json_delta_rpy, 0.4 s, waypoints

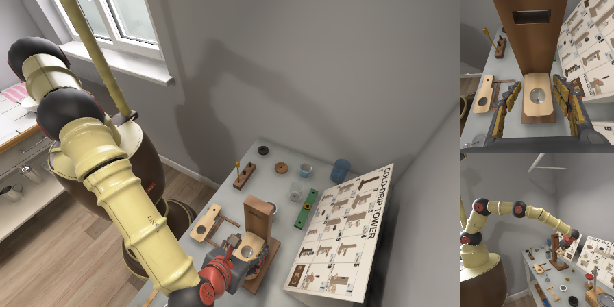R 703 -59 170, 5 71 -70, 100 -6 0, 73. Base. Camera 827 -278 838, -38 56 -74, 87 49 -8

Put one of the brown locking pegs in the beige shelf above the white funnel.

{"arm": {"position": {"x": -20.9, "y": -18.3, "z": 45.4}, "rotation": {"roll": -0.7, "pitch": 0.3, "yaw": -3.8}, "grip": 0.24}, "base": {"forward": -0.2, "left": 0.0, "turn_left": 0.0}}
